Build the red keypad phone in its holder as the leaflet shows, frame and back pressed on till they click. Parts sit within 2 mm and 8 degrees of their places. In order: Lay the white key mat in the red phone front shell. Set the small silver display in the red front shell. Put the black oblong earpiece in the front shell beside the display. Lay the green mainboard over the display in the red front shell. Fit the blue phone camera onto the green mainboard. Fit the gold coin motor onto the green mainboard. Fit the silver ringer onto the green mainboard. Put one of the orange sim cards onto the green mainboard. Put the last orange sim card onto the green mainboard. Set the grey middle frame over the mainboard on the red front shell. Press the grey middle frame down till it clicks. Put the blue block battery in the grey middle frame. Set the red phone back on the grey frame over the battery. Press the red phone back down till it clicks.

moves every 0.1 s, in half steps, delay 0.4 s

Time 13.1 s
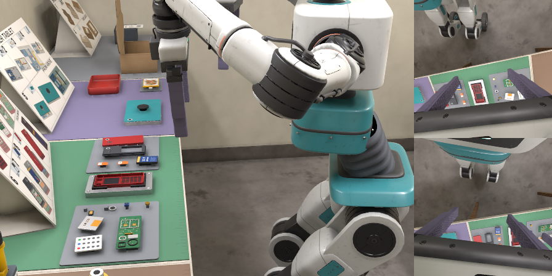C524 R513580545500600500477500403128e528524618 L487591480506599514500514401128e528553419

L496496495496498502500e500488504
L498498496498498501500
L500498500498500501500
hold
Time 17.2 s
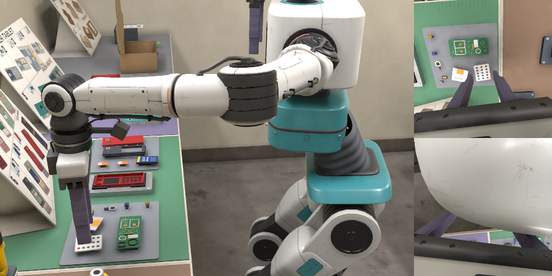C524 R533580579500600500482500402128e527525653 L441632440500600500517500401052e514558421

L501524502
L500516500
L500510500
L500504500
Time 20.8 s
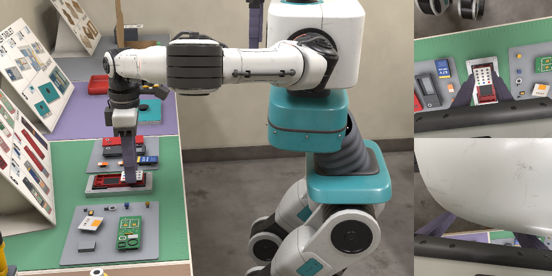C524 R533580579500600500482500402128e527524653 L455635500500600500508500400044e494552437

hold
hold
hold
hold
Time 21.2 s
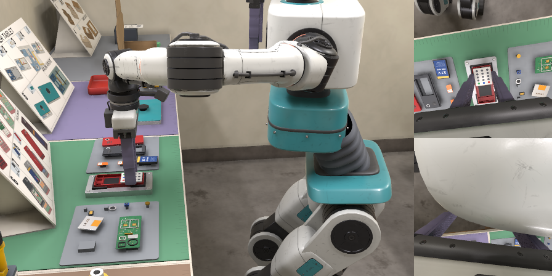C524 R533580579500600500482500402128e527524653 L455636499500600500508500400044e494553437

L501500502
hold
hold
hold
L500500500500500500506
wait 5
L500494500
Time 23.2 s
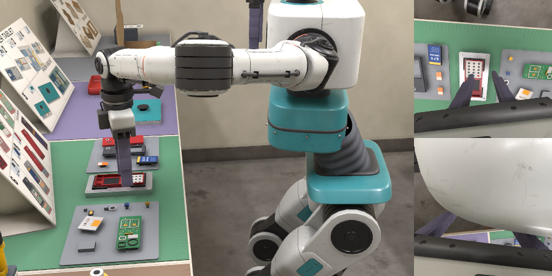C524 R533580579500600500482500402128e527525653 L452633490500600500535500406047e498552434

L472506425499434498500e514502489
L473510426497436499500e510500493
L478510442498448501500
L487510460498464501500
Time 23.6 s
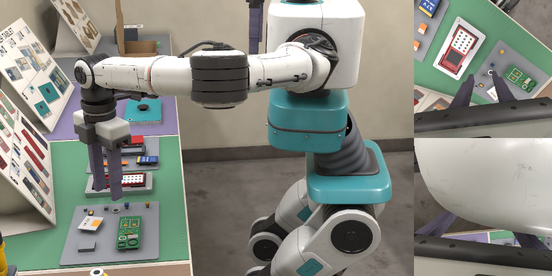C524 R533580579500600500482500402128e527524653 L445632474500600500577500436047e503554428

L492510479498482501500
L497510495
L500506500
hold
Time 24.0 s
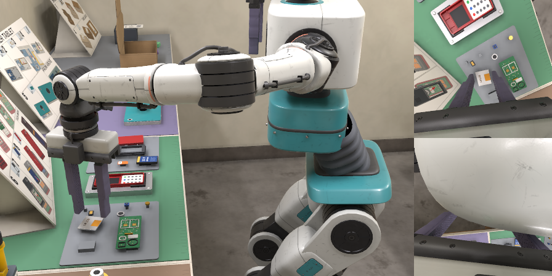C524 R533580579500600500482500402128e527525653 L440634459501600500597499476047e506555426

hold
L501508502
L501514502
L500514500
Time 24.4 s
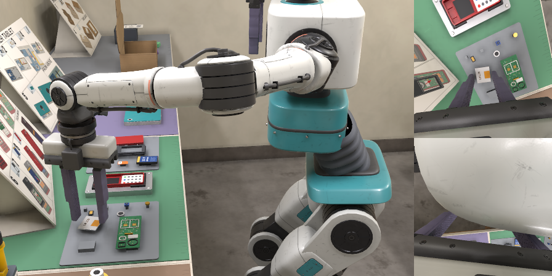C524 R533580579500600500482500402128e527524653 L439636458500600499598499480047e506556426

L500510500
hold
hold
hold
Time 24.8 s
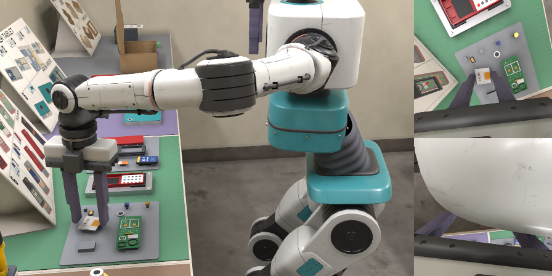C524 R533580579500600500482500402128e527524653 L440638458500600499598500480047e506556426

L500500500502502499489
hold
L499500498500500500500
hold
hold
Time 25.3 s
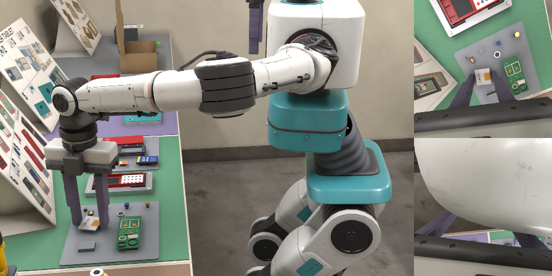C524 R533580579500600500482500402128e527524653 L440639458500600500598499480047e506557426

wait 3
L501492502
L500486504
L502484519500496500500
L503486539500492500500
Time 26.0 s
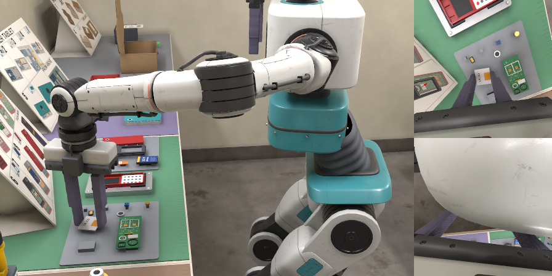C524 R533580579500600500482500402128e527524653 L439639458501600500598499479038e506557426

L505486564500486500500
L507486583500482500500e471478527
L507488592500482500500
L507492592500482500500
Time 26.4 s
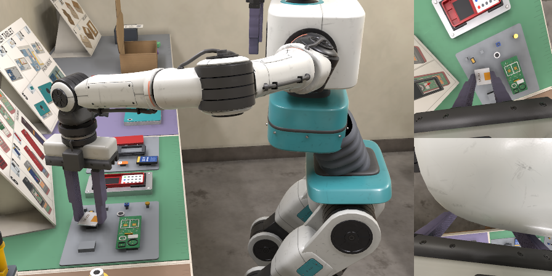C524 R533580579500600500482500402128e527524653 L440636459501600500598499481038e505556426

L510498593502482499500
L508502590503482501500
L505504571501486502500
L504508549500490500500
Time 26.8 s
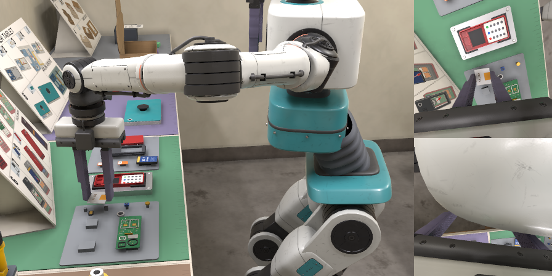C524 R533580579500600500482500402128e527524653 L441633476500600500600500493038e500552432

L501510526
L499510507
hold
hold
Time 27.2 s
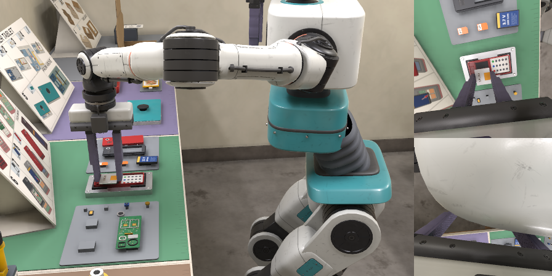C524 R533580579500600500482500402128e527524653 L443634495500600500600500505038e492550440

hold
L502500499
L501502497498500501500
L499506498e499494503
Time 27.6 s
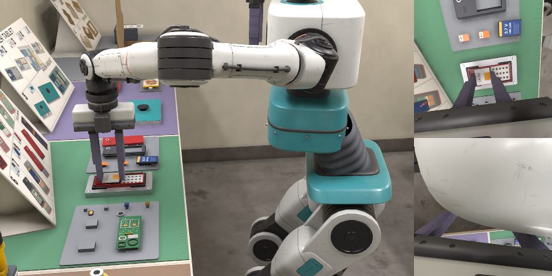C524 R533580579500600500482500402128e527524653 L443635498500600500600500508038e490551443

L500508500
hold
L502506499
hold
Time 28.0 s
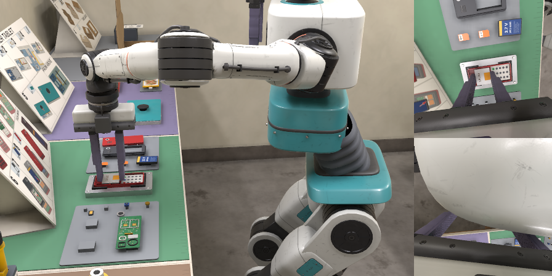C524 R533580579500600500482500402128e527524653 L443636498500600499600500508038e490551442

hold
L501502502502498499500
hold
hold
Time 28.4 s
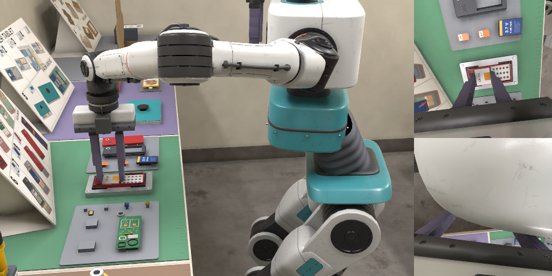C524 R533580579500600500482500402128e527524653 L443636498500600499600500508038e490550443

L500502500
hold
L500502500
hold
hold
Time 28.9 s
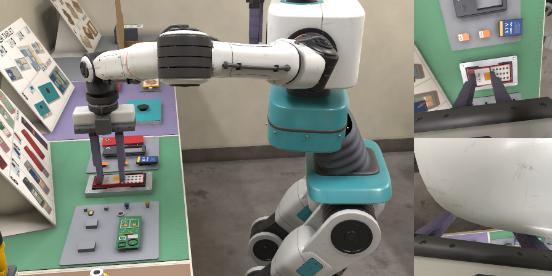C524 R533580579500600500482500402128e527524653 L443637498500600500600500508038e490550443

L500500500500500500506
hold
hold
hold
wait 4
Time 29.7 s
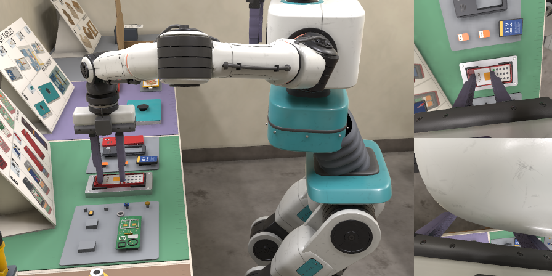C524 R533580579500600500482500402128e527524653 L443637498500600500600500508042e490550443

L500492500
L499484498500498500480
L498484492500486500500
L498488481500470500500
L496490469500452500500
L494492461500438500500
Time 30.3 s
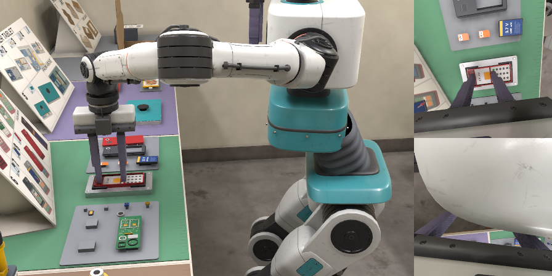C524 R533580579500600500482500402128e527524653 L443636498500600500600500508044e490550443

L493494459500432500500e516496483
L493498459500430500500e518496482
L493500459500430500500e516498483
L492502457500430500500
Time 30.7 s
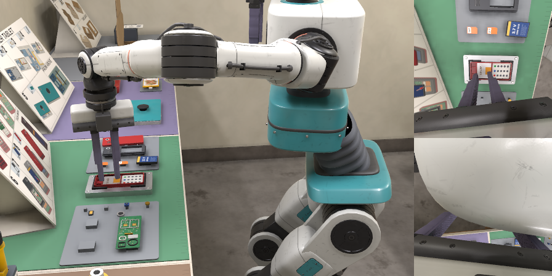C524 R533580579500600500482500402128e527524653 L443633494500600500595500530024e492550440

L492502457500430500500
L493504459500432500500
L493508459500432500500e514518482
L493512459499434498500
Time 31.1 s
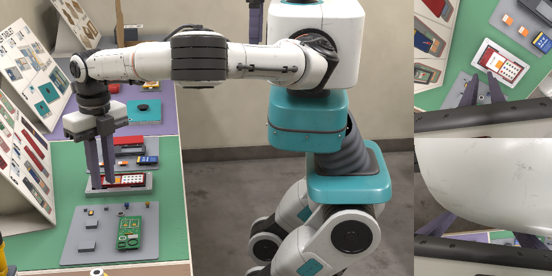C524 R533580579500600500482500402128e527524653 L441633485500600500567500574024e496549436

L495512467497446499500
L498512477498462501500
L498512487500480500500
L500510496
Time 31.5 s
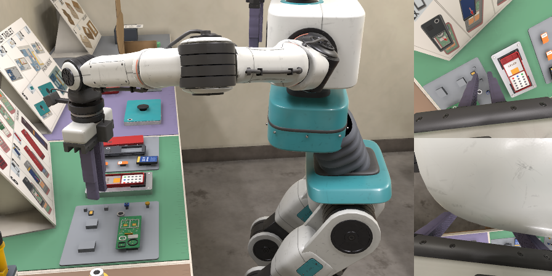C524 R533580579500600500482500402128e527524653 L439633476500600501519499598024e499552432

L501506502
L501502502
hold
hold
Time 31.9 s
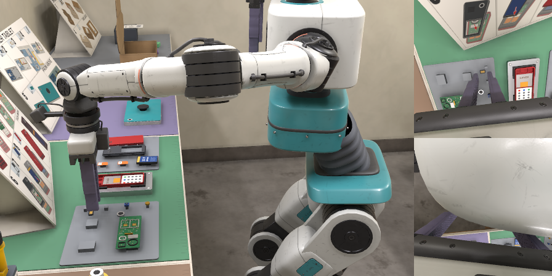C524 R533580579500600500482500402128e527524653 L439636470500600500489500599024e501553431

L500510500
L500520500
L500520500
L498512501
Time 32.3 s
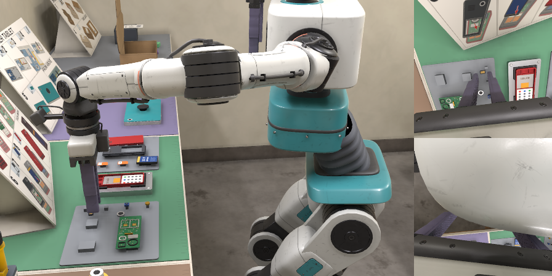C524 R533580579500600500482500402128e527524653 L439637470501600500489500599024e500554431

hold
hold
hold
L500500500500498500490
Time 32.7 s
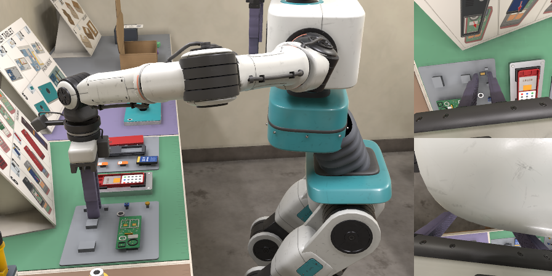C524 R533580579500600500482500402128e527524653 L439640470501600500489500599024e500555431

hold
hold
hold
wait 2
L500488500
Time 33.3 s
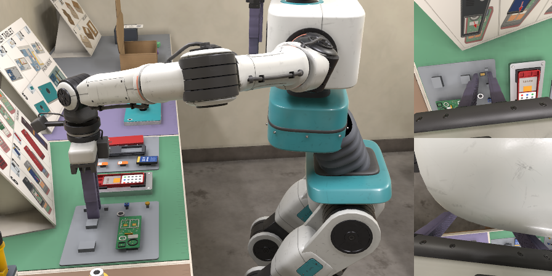C524 R533580579500600500482500402128e527524653 L439641470501600500488500599024e500555431

L502476504
L500474518500502500500
L500478536
L497482559500502500500
L497484577500502500500
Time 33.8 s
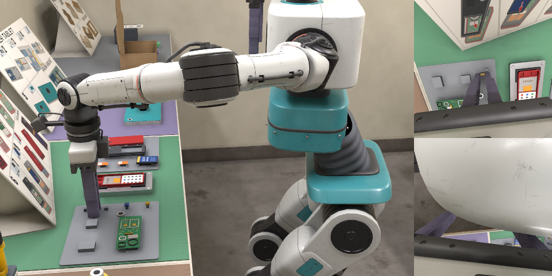C524 R533580579500600500482500402128e527524653 L439640470501600500488500599015e500555431

L498490583500504500500e464480544
L497494581
L498500565500502500500
L499508545
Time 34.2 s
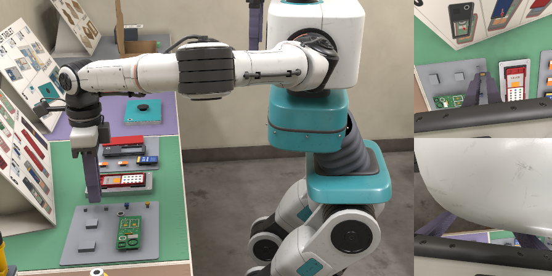C524 R533580579500600500482500402128e527524653 L438635478500600500489500599015e497552434

L498510523
L499510507
hold
hold
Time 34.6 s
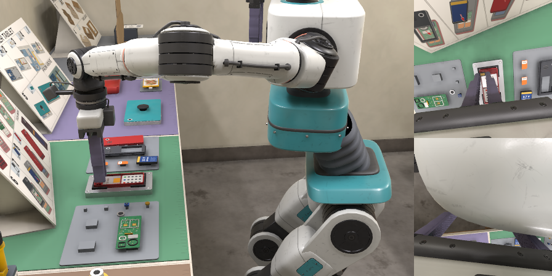C524 R533580579500600500482500402128e527524653 L438633495501600500492500600015e490549444

L499500498
hold
hold
hold
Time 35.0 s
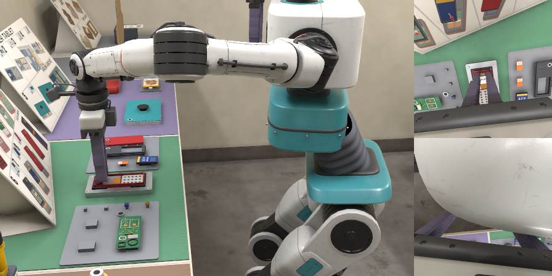C524 R533580579500600500482500402128e527524653 L438635498500600500492500600015e488550445

hold
L499506498
L499512498
hold
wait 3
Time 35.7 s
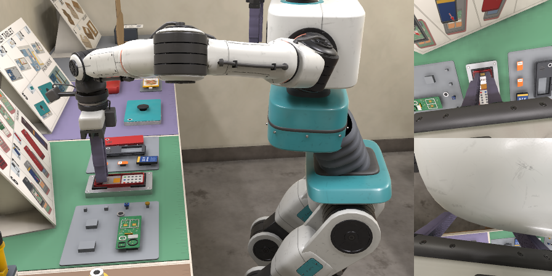C524 R533580579500600500482500402128e527524653 L438636498500600500492500600015e488550445

L500498500
L501498502
L501498502499500498500
L501500502
L500502500
L500502500
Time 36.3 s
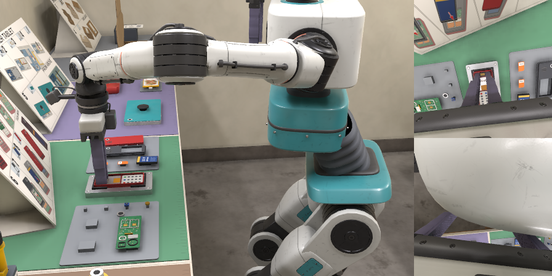C524 R533580579500600500482500402128e527524653 L438637498500600500492500600015e488550445

hold
hold
L499500498
hold
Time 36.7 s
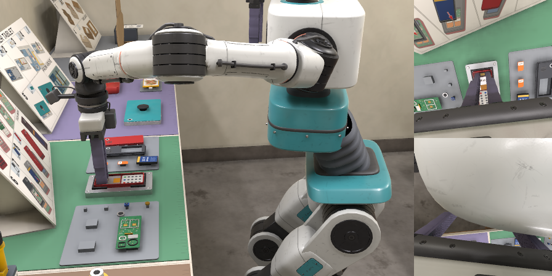C524 R533580579500600500482500402128e527524653 L438637498501600500492500600015e488550446

hold
hold
hold
L500500500500500500506
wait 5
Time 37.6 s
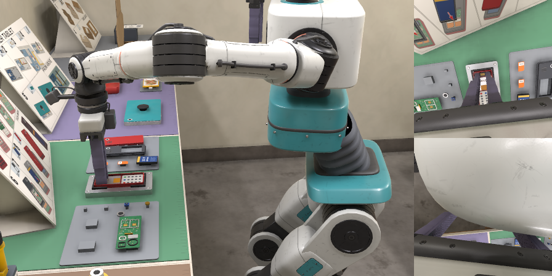C524 R533580579500600500482500402128e527524653 L438637498501600500492501600015e488550446

hold
hold
L500492500
L501484497500498500531
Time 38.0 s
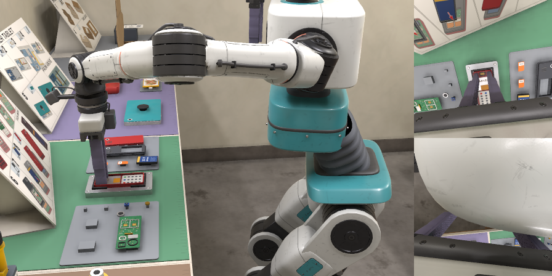C524 R533580579500600500482500402128e527524653 L438637498501600500492501600021e488550446

L506484486500486500500
L515488471500472500500
L523490451500454500500
L530490434501438502500
L534494428500432500500
L535498430499432498500
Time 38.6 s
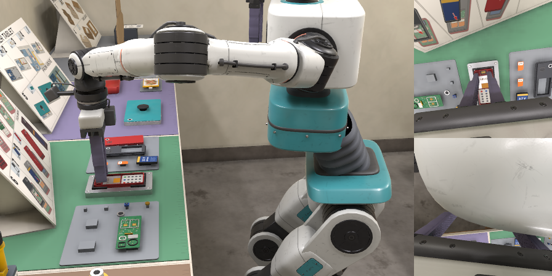C524 R533580579500600500482500402128e527524653 L439634497501600500487501599021e489550445

L533500431500432500500
L534502428500432500500
L536502427497432499500
L534504428497432499500
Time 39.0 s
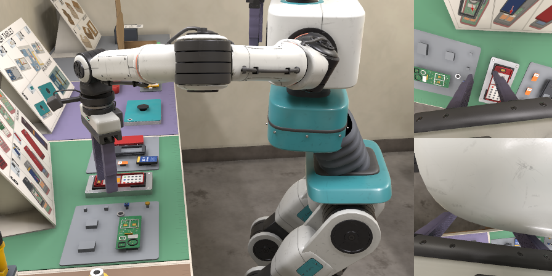C524 R533580579500600500482500402128e527524653 L445632483500600501447500585052e499550433

L532506429499432498500
L533510431499434498500
L527512445497448499500
L517510463498464501500
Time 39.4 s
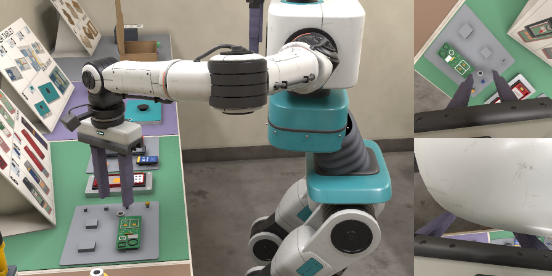C524 R533580579500600500482500402128e527524653 L452632467500600500411500546052e512555422

L509510482500482500500
L504510494499494498500
L500508500
L498502501
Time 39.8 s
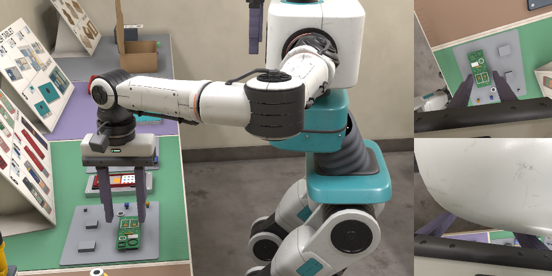C524 R533580579500600500482500402128e527524653 L459634453500600500400500501052e524562416

hold
hold
L500506500
L501514502503502501500
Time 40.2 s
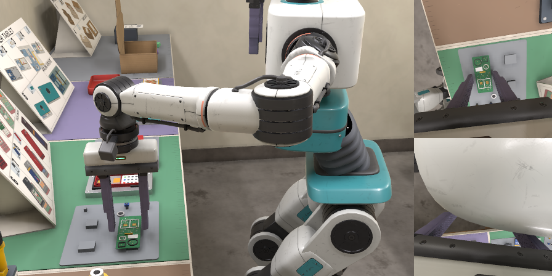C524 R533580579500600500482500402128e527524653 L460636450500600500400500492052e526563415

L501514502
L500510500
hold
hold
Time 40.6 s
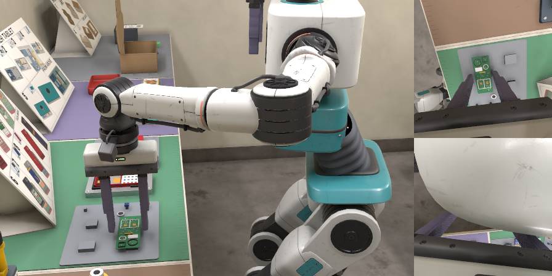C524 R533580579500600500482500402128e527524653 L460637450500600500400500492052e525563415

hold
L500500500500500500490
hold
hold
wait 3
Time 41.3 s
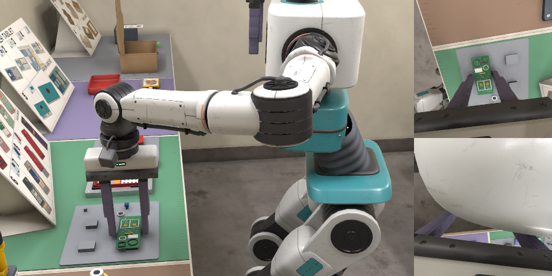C524 R533580579500600500482500402128e527524653 L460639450500600501400500493052e526564415

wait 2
L500494500
L499486503500502500500
L496486515500514500500
L492488530500528500500
L487488551500546500500
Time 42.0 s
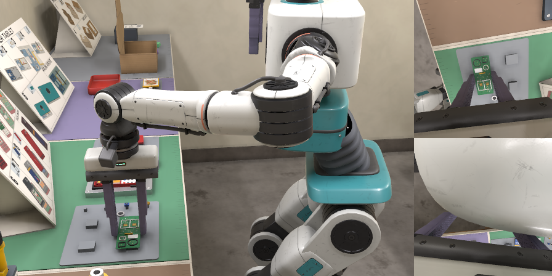C524 R533580579500600500482500402128e527524653 L460639450500600501400500493044e526564415

L483488566500562500500
L481490571500568500500
L482492573500568500500
L480494574500568500500
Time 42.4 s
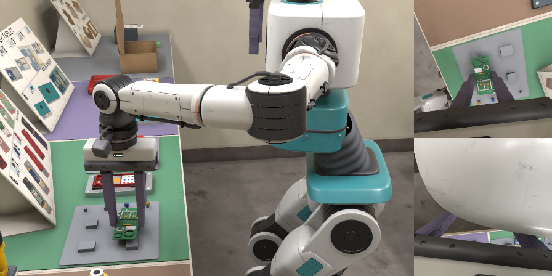C524 R533580579500600500482500402128e527524653 L459636455500600501400500508044e524562416

L480494574502568499500e450476535
L481496571503568501500e452478539
L481498571501568502500e453484541
L479500572501568502500e451486546
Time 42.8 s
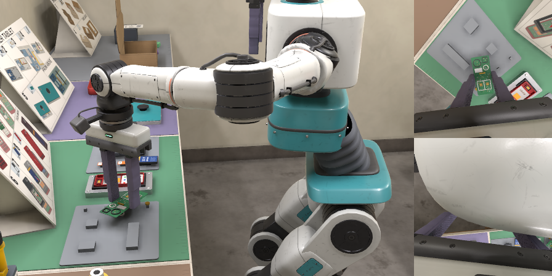C524 R533580579500600500482500402128e527524653 L455634471501600500418501557044e512557422

L482504569500564500500
L487504555500552500500
L490506538502536499500
L494508521503518501500
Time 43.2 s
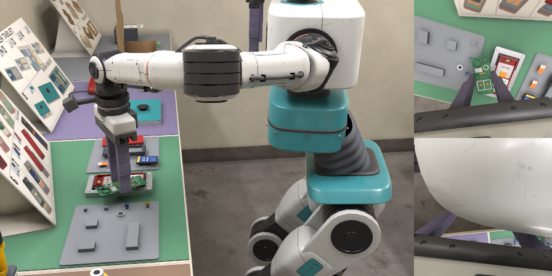C524 R533580579500600500482500402128e527524653 L451633488500600500458500591044e501553431

L498508505501506502500
L500506500
hold
hold
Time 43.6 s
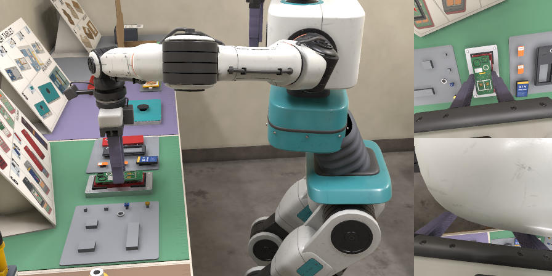C524 R533580579500600500482500402128e527524653 L448634498501600500491500600044e492551440

hold
L500500500502500499500
hold
hold
L500502500
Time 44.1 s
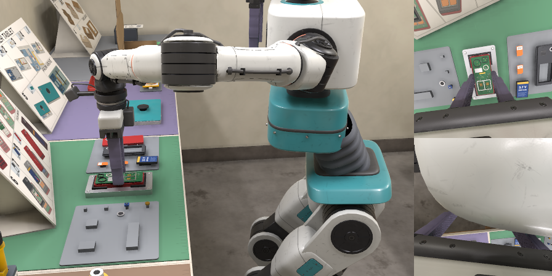C524 R533580579500600500482500402128e527525653 L448636499500600500493500600044e492552440

hold
hold
L500500500502500499500
hold
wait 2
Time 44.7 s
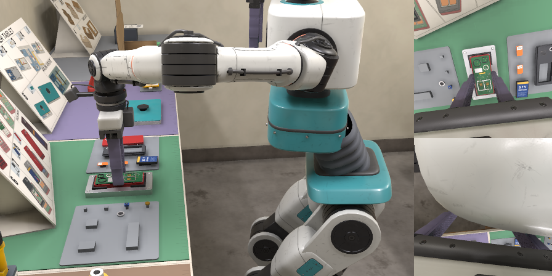C524 R533580579500600500482500402128e527525653 L448636499501600501493499600044e492552440

L500500500500500500506
hold
hold
hold
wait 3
